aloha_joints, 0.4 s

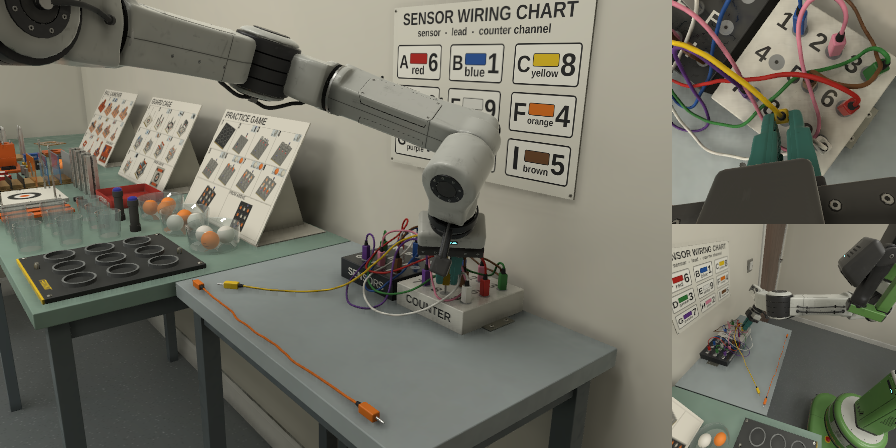R joints -29 82 107 83 -52 -84 -113, 898 -28 80, 35 41 -84, 76 -65 0, 11. Torso joints 483. Base. Camera 289 -680 418, 50 82 -28, 85 -52 0
[-0.498, 1.433, 1.861, 1.453, -0.915, -1.468, -1.975, 0.12, 0.483, 0.000, 0.000, 0.000]

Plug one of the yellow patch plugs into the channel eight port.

[-0.485, 1.423, 1.889, 1.429, -0.911, -1.439, -1.986, 0.00, 0.482, 0.000, 0.000, 0.000]
